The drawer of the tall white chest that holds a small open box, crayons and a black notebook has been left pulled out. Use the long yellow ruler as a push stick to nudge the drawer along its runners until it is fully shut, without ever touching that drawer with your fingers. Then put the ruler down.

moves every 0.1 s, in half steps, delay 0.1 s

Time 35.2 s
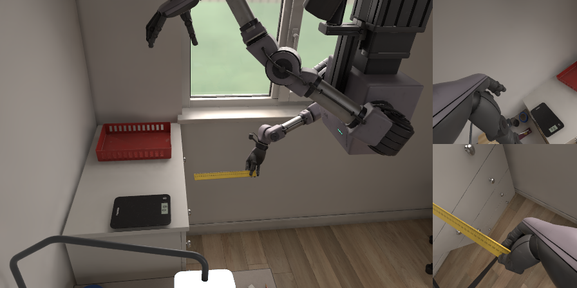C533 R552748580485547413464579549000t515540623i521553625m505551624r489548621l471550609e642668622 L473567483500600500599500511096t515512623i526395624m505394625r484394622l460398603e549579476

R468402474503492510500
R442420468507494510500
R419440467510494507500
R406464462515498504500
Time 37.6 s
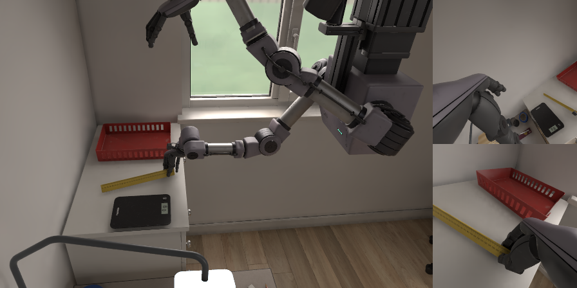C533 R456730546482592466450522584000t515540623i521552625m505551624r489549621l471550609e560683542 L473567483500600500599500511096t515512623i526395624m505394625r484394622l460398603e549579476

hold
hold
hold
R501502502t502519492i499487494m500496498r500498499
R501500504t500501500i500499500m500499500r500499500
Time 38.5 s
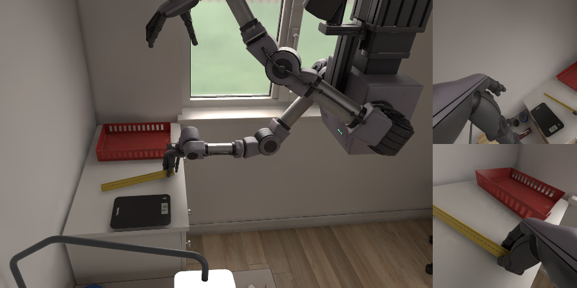C533 R456730547481592466450521584001t515537624i521554625m505552624r489549621l471551609e559683543 L473567483500600500599500511096t515512623i526395624m505394625r484394622l460398603e549579476

R500492503t500496499i500505500m500506500r500505500l499505500
R500488503t500492500i501510500m500510501r499511500l498511500
R502472503t500490500i501512500m500512501r499516501l497515500
R508456504t500489501i501512501m500513501r499511500l497516500
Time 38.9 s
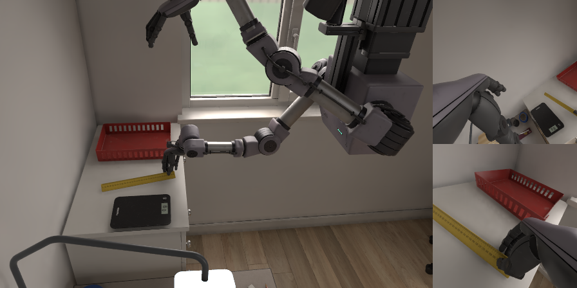C533 R456726548481592466450521584018t515530624i522564625m505562624r488561621l469562609e559683544 L473567483500600500599500511096t515512623i526395624m505394625r484394622l460398603e549579476

R515444507t500489501i501511501m500512501r499513500
R523438511499500498500t500489501i501510501m500512501r499512500l498511500
R536432519495500496500t500489500i501510500m500511500r499513500l498511500
R550426525492500496500t500489500i501511500m500511500r499512500l498512500
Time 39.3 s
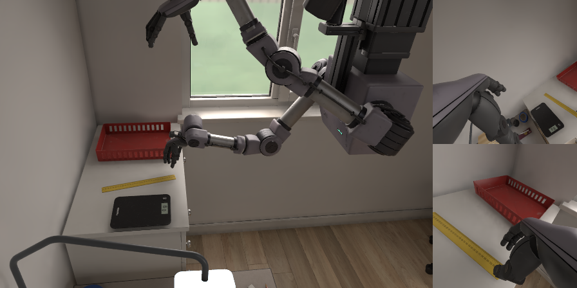C533 R461714550482592464450523584047t515516625i523578626m505578625r487577621l465578610e561685544 L473567483500600500599500511096t515512623i526395624m505394625r484394622l460398603e549579476

R556430529489500495500t500489500i501511500m500511500r499512500l498511500
R556438529489500495500t500489500i501511500m500511500r499512500l498509499
R542452524492500496500t500489500i501510500m500511500r499511500l498508498
R532466516495500496500t500489500i501510500m500510500r499511500l498508497
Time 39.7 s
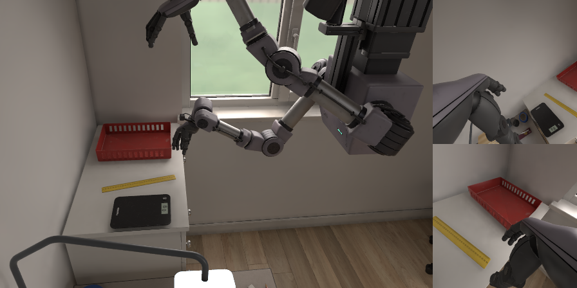C533 R471701555484589458451529582075t515502625i525592626m505592625r485592622l463591608e564687548 L473567483500600500599500511096t515512623i526395624m505394625r484394622l460398603e549579476

R516482508t500489500i501510500m500510500r499509500l498508496
R505494504499498498500t500490499i501510499m500510500r499510500l498508496
Rm500508500
Rr500504500
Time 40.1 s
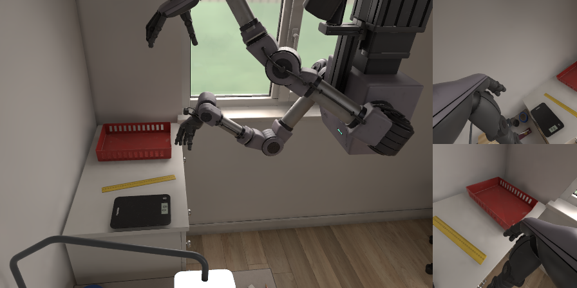C533 R473698556485589457451531581096t515489623i526604625m505605626r484605622l461600604e564688549 L473567483500600500599500511096t515512623i526395624m505394625r484394622l460398603e549579476

hold
Rr500501500
hold
hold
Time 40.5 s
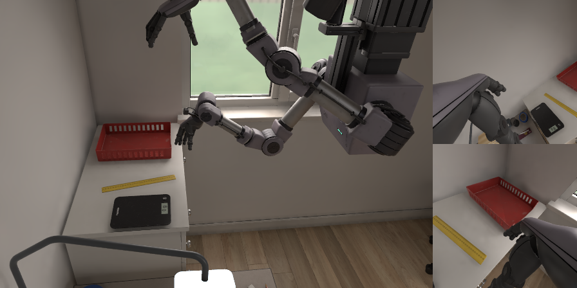C533 R473698556485589457451531581096t515488623i526604625m505606626r484606622l460602603e564688550 L473567483500600500599500511096t515512623i526395624m505394625r484394622l460398603e549579476

hold
hold
hold
hold
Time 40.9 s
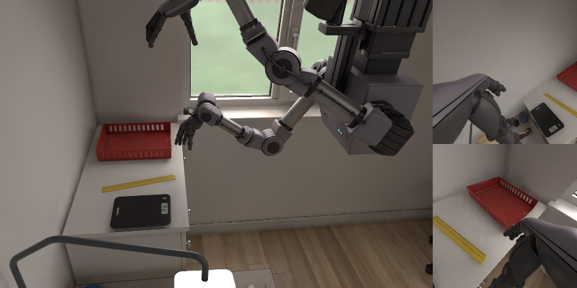C533 R473698556485589457451531581096t515488623i526604625m505606626r484607622l460602603e564688550 L473567483500600500599500511096t515512623i526395624m505394625r484394622l460398603e549579476

done
